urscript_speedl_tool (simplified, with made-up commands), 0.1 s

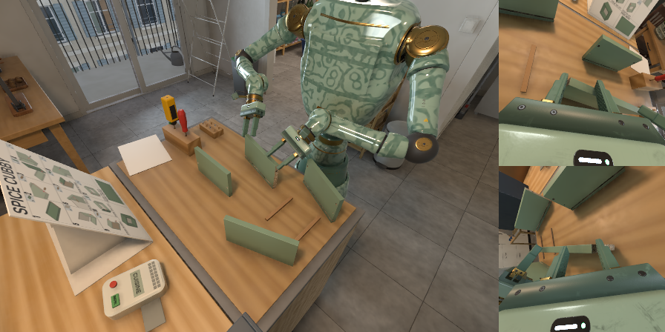R -5 565 793, -16 68 -72, -57 53 63, 51. L 88 565 634, -76 58 -30, -55 -32 77, 51. Base. Camera 704, 0 68 73, 100 1 0

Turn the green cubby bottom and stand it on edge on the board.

right: speedl(in_tool([0.030, 0.022, -0.038, 0.00, 0.00, 0.00]), a=5)
right: rq_move(139)
left: speedl(in_tool([0.033, -0.032, -0.018, 0.00, 0.00, 0.00]), a=5)
left: rq_move(139)
set_base([0.000, 0.000, 0.00])
